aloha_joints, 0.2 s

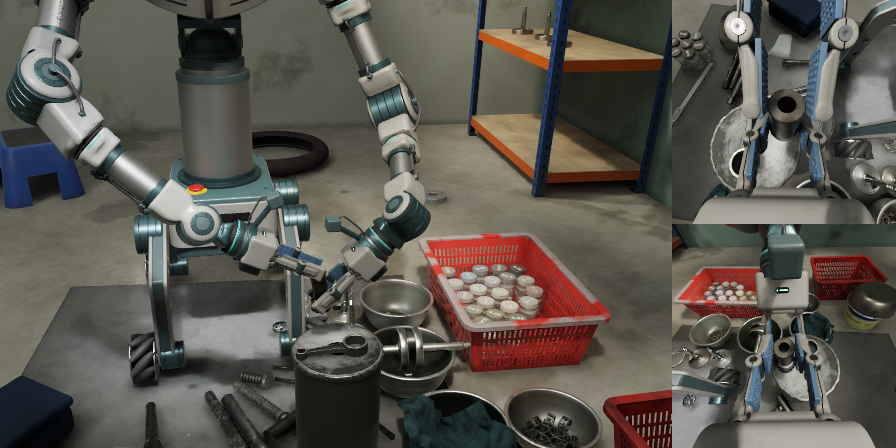R joints 82 10 -120 69 -152 -17 -151, 461 155 378, 0 89 -45, 100 0 1, 28. L joints 31 25 -22 75 76 -69 86, 461 164 313, 0 -73 -69, -100 -1 0, 35. Torso joints 71. Camera 1444 1 906, -90 18 -41, 19 98 0
[0.545, 0.444, -0.380, 1.308, 1.322, -1.204, 1.509, 0.36, 1.431, 0.168, -2.093, 1.207, -2.650, -0.303, -2.629, 0.29, 0.071]

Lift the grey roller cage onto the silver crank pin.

[0.544, 0.445, -0.380, 1.308, 1.322, -1.204, 1.509, 0.26, 1.425, 0.163, -2.093, 1.196, -2.650, -0.309, -2.630, 0.00, 0.071]
